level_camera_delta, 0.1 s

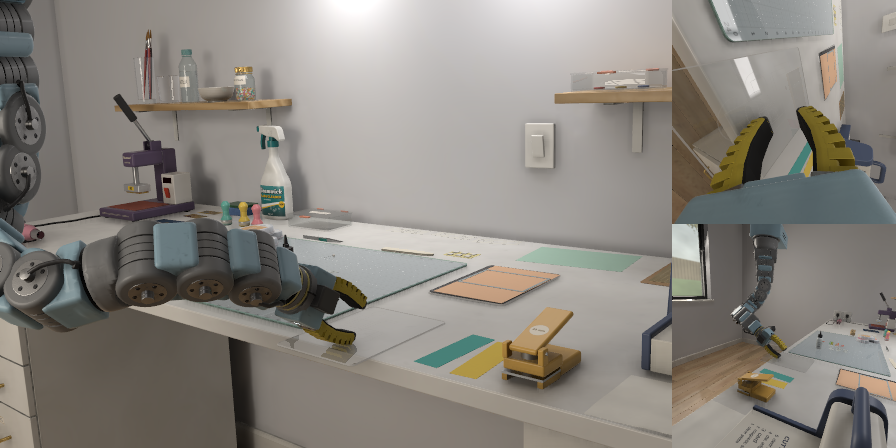R 6 355 1099, 57 54 62, 36 -84 40, 37. Base. Camera 389, -1 19 98, 100 5 0

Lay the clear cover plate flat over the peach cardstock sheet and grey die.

R476492475513499489499 B500500500
